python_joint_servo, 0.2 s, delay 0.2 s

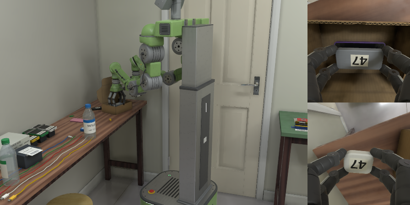R joints 0 -25 77 62 116 152 33, 462 -197 79, 1 0 -100, 11 99 0, 38, tips 19 -27 146, 18 27 146, -18 27 146, -18 -26 146. L joints -26 4 51 56 122 145 52, 500 -7 51, -1 0 -100, 11 99 0, 74, tips 19 46 147, 18 -44 147, -18 -44 147, -18 46 146. Torso joints 611. Base. Camera -864 1759 704, 49 -82 -28, -86 -51 -1
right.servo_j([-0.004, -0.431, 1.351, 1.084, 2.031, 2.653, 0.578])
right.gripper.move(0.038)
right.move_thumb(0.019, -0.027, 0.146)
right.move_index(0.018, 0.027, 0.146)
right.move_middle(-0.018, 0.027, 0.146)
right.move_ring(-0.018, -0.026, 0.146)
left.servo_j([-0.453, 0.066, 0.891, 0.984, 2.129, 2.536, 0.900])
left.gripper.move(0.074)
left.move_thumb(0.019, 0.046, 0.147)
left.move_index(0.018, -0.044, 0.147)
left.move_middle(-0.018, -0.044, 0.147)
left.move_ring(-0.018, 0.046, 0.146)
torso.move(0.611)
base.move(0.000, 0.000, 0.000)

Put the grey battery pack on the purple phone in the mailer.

right.gripper.move(0.023)
right.move_thumb(0.018, -0.015, 0.143)
right.move_index(0.023, 0.013, 0.142)
right.move_middle(-0.013, 0.013, 0.141)
right.move_ring(-0.013, -0.014, 0.143)
left.servo_j([-0.453, 0.081, 0.785, 1.030, 2.208, 2.432, 0.979])
left.gripper.move(0.060)
left.move_thumb(0.019, 0.043, 0.147)
left.move_index(0.018, -0.038, 0.147)
left.move_middle(-0.018, -0.038, 0.147)
left.move_ring(-0.018, 0.039, 0.146)
